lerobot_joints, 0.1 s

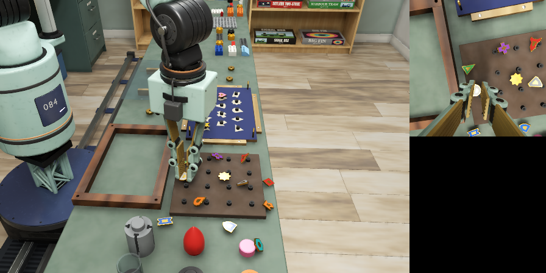R joints 15 42 102 -3 36 73, 788 -213 45, 0 -3 -100, 100 7 0, 15. Torso joints 16. Base. Camera 1082 -745 589, -33 73 -60, 91 42 0
{"j1.pos": 14.9, "j2.pos": 42.2, "j3.pos": 101.5, "j4.pos": -2.9, "j5.pos": 35.8, "j6.pos": 73.4, "grip.pos": 9, "t1.pos": 16.4, "forward.pos": 0.0, "left.pos": 0.0, "turn_left.pos": 0.0}

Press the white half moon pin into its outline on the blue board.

{"j1.pos": 14.8, "j2.pos": 41.2, "j3.pos": 101.2, "j4.pos": -2.8, "j5.pos": 37.2, "j6.pos": 73.4, "grip.pos": 0, "t1.pos": 16.5, "forward.pos": 0.1, "left.pos": -0.1, "turn_left.pos": 0.0}
